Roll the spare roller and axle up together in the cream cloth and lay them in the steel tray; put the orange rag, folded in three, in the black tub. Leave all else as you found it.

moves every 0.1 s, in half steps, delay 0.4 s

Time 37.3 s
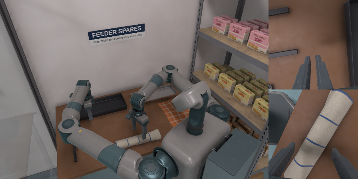C534 R497739470500600500438500578088e551668535 L415731501500600500468500595012e417671416

R490522502500540500500
R492540500500532500500
R497562500500518500500
R500568500
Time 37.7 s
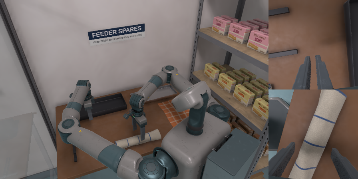C534 R495741470500600500453500588088e550669535 L415731501500600500468500595012e417671416

R503560500
R501540499
hold
hold
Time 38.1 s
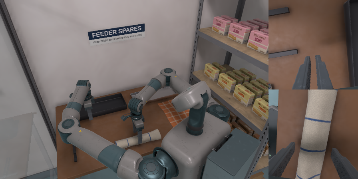C534 R494749471501600500469500595088e549673534 L415731501500600500468500595012e417671416

hold
hold
R503498500499502501460
R501498499500502500460
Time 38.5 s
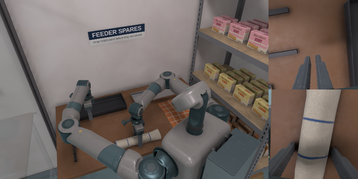C534 R494756471501600500469500595088e548679534 L415731501500600500468500595012e417671416

R501498499500500500460
R501498499501500501490
R501500499500500500490
R503500500500500500490
R501500499500500500490
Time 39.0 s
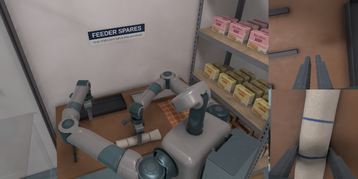C534 R494756471500600500470500595053e549680535 L415731501500600500468500595012e417671416

hold
hold
hold
hold
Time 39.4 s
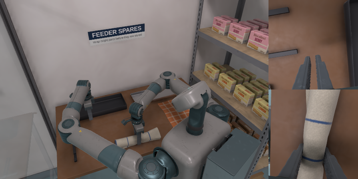C534 R494756471500600500470500595044e549679534 L415731501500600500468500595012e417671416

hold
R501494499
R503484500
R503470500e504474501
R500456503e504470501
R497442509e510458504
R496426516e511456503
R498418528e521454507
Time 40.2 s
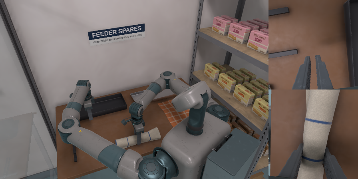C534 R494755471500600500470500595044e549679535 L415731501500600500468500595012e417671416

R502416544e537454514
R512430565e555462520
R524448584500498500500e575476529
R534466600
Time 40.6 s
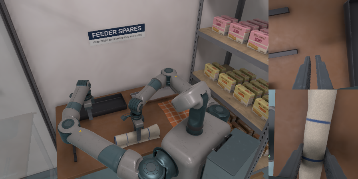C534 R493746472500600500470500595044e550672535 L415731501500600500468500595012e417671416

R541482610
R546492614
R548496617501498499500
R548496617
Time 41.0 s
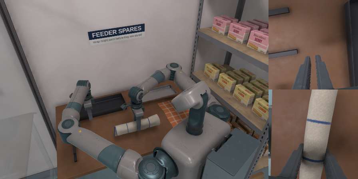C534 R495734483500600500469500595044e559665538 L415731501500600500468500595012e417671416

R548496614
R547496615e579508510
R546496614e576508507
R546494614501498501500e567506503
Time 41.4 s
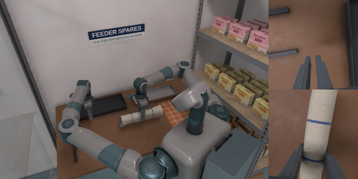C534 R502733504500600500469500595044e577666544 L415731501500600500468500595012e417671416

R547494612e562508502
R547494615e552510501
R547494615501498499500e542508499
R546496614e535504498
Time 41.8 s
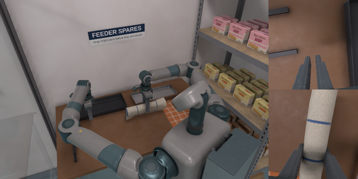C534 R511733525500600500468500595044e593668546 L415731501500600500468500595012e417671416

R546494614
R546494614
R546494614
R544494607
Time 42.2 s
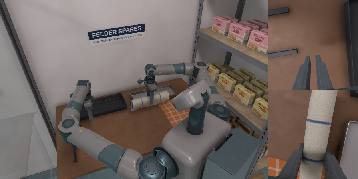C534 R519733547500600499467500594044e605670546 L415731501500600500468500595012e417671416

R541494598503498500500
R529494573
R515492539
R503492511
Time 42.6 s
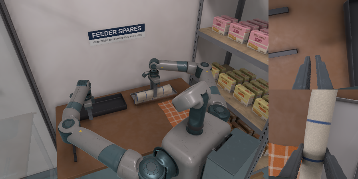C534 R528733568500600499466501594044e610671546 L415731501500600500468500595012e417671416

hold
hold
hold
hold
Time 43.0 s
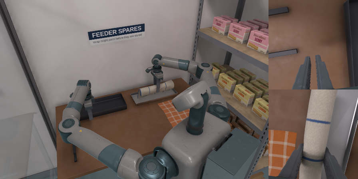C534 R534733583500600500466500594044e611672546 L415731502500600500468500595012e417671416

hold
R497492494
hold
hold
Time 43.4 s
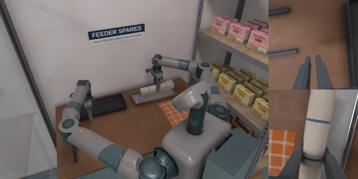C534 R534733583500600500466500594043e611672546 L415731501500600500468500595012e417671416

hold
R501492496
hold
hold
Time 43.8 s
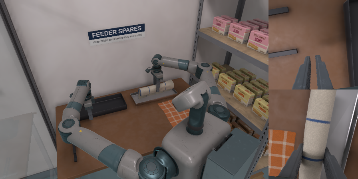C534 R533733583500600500466500594043e611672546 L415731502500600500468500595012e417671416

hold
hold
hold
hold
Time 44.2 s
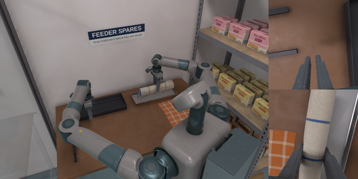C534 R533733583500600500466500594043e611672546 L415731502500600500468500595012e417671416

hold
hold
hold
hold
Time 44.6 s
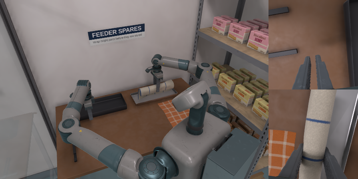C534 R534733583500600500466500594043e611672546 L415731502500600500468500595012e417671416

hold
hold
hold
hold
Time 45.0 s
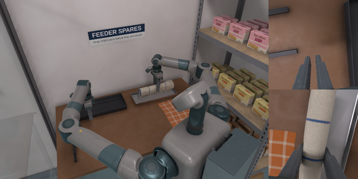C534 R534733583500600500466500594043e611672546 L415731502500600500468500595012e417671416

hold
hold
hold
hold
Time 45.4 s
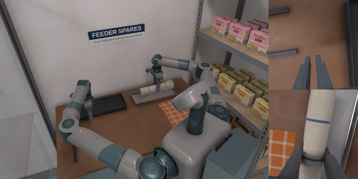C534 R533733583500600500466500594043e611672546 L415731502500600500468500595012e417671416

hold
hold
hold
R499496499
R496516507
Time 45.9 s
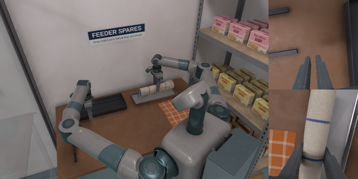C534 R533733583500600500466500594043e611672546 L415731502500600500468500595012e417671416

R493536516
R491552527500502500500
R488554536
R484548543
R482540541
R485534536
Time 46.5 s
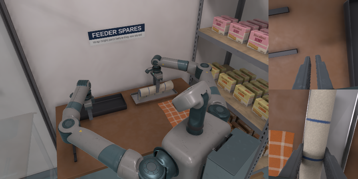C534 R533736584500600500466500594043e609673546 L415731501500600500468500595012e417671416

R490532524
R497526506
R504520490e496506501
R505512486
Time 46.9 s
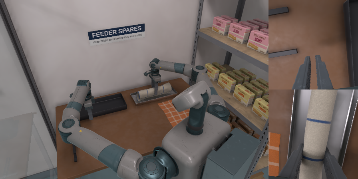C534 R530747592500600499466501594044e603678547 L415731502500600500468500595012e417671416

hold
R500498494
hold
hold
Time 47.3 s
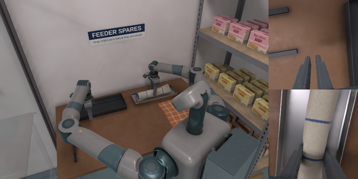C534 R529753595500600500466500594043e600680547 L415731501500600500468500595012e417671416

hold
R501498496500500500522 L533500512500492500526
L568500527500484500500e523500539
L600500541500476500500e533498552
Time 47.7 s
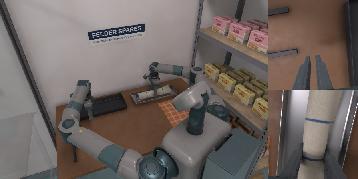C534 R529754594500600500466500594043e601680547 L415731501500600500468500595012e417671416

R501496499 L612500548500474500500e542494560
R501482499 L618502551500472500500
R499460499 L621500550500472500500
R500432497 L620498549500472500500
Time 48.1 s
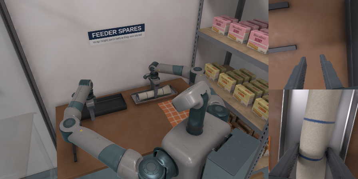C534 R529754594500600500466500594066e601680547 L420731504500600500464500593039e418671418

R498418493500498500500 L620500549501472499500
R493418485500488500500 L620500549501472499500
R485434472500478500500 L620500549501472499500e573500568
R480456461500468500500 L618500551500472500500e583494569
